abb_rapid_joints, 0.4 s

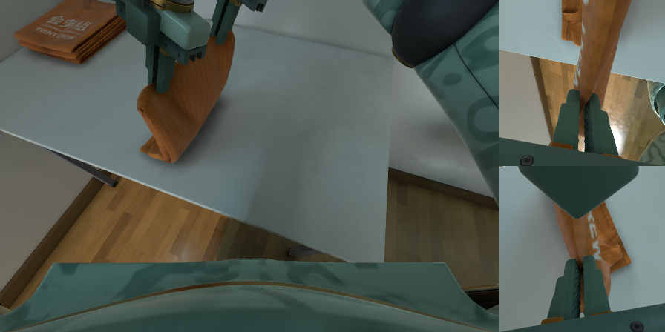R joints 105 -1 -71 46 -111 113 42, 586 62 242, -20 46 -86, 53 79 30, 6. L joints 135 20 -112 101 164 -128 86, 449 152 243, -13 42 -90, -53 -79 -30, 7. Torso joints 235. Base. Head 0 63. Camera 175 0 468, 45 0 -89, 0 -100 0
T_ROB_R: MoveAbsJ [104.7,-0.5,-71.3,45.6,-110.8,112.9,42.4], vmax, fine, tool0;
T_ROB_R: g_MoveTo 5.6;
T_ROB_L: MoveAbsJ [135.0,20.0,-112.3,100.6,163.7,-128.2,86.1], vmax, fine, tool0;
T_ROB_L: g_MoveTo 7.2;
Set_torso [234.9];
Set_base [0.0,0.0,0.0];
Set_head [0.0,62.9];

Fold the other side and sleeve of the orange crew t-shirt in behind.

T_ROB_R: MoveAbsJ [104.8,2.6,-66.8,51.4,-111.6,108.1,51.9], vmax, fine, tool0;
T_ROB_R: g_MoveTo 4.0;
T_ROB_L: MoveAbsJ [139.2,19.0,-113.9,98.7,163.6,-132.9,81.2], vmax, fine, tool0;
T_ROB_L: g_MoveTo 7.1;
Set_base [0.0,-0.1,0.0];
